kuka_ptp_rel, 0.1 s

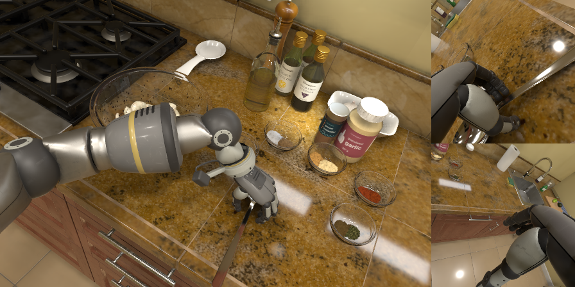R joints 161 14 -70 106 -68 108 -81, 361 57 1335, 0 0 -100, 100 0 0, 81, tips 13 -10 103, 18 89 104, 3 90 105, -11 90 102, -24 88 86. L joints 57 62 -26 82 87 -71 -36, 644 414 927, 0 0 -100, -77 63 0, 33, tips 13 -17 104, 18 -62 105, 3 -62 105, -11 -62 102, -23 -64 92. Torso joints 197. Camera 419 105 1522, 25 62 -74, 96 -24 13

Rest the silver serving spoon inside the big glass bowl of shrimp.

L: GRIP(23.4)
L: SET_thumb({thumb_x 0.0, thumb_y -1.0, thumb_z 0.0})
L: SET_index({index_x 0.0, index_y 1.1, index_z 0.0})
